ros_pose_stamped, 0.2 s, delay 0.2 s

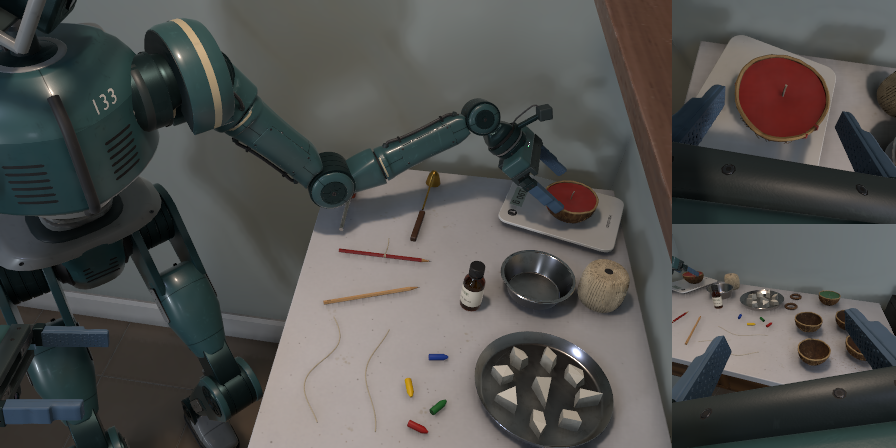R 418 -102 255, 51 85 -12, 84 -47 27, 110. L 379 778 83, 63 49 -61, 61 -79 0, 107. Camera 917 -108 849, -61 42 -67, 57 82 0
right_pose: {position: {x: 0.4184, y: -0.1023, z: 0.2554}, orientation: {x: -0.594, y: -0.454, z: -0.617, w: 0.248}}
right_gripper: {position: 0.1100}
left_pose: {position: {x: 0.3791, y: 0.7779, z: 0.0829}, orientation: {x: -0.848, y: -0.291, z: -0.418, w: 0.145}}
left_gripper: {position: 0.1066}

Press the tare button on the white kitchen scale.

left_pose: {position: {x: 0.3442, y: 0.7244, z: 0.0678}, orientation: {x: -0.862, y: -0.292, z: -0.392, w: 0.134}}
left_gripper: {position: 0.0487}
